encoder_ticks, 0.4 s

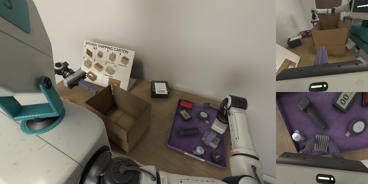R joints 71 69 -62 80 -99 99 -66, 470 -500 23, 0 0 -100, 96 -27 0, 55. L joints 46 77 -51 112 150 -59 100, 387 154 134, 1 -95 -31, -100 -1 0, 0. Torso joints 228. Base. Camera -8 -306 642, 67 32 -67, 45 -89 3
2855,2835,1340,2958,927,3169,1302,55,2570,2928,1464,3323,3750,1376,3186,0,228,0,0,2048

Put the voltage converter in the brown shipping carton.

2884,2831,1353,2962,933,3205,1310,45,2569,2930,1464,3323,3752,1375,3183,0,229,0,0,2048
